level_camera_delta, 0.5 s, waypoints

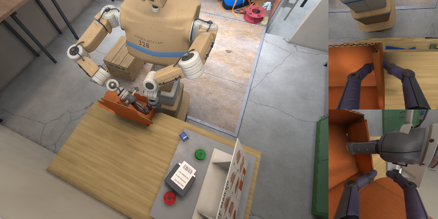R -140 851 401, 72 53 -45, 45 -85 -28, 20, tips 0 -23 147, 0 14 147. L -99 939 450, -3 100 1, 92 3 -39, 3, tips 0 5 144, 0 -15 144. Base. Camera 1833, -4 90 44, 100 4 0

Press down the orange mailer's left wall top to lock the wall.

R526507489499500501480t500523491i500474487 L500502500500500500497t500485492i500516494 B500500500
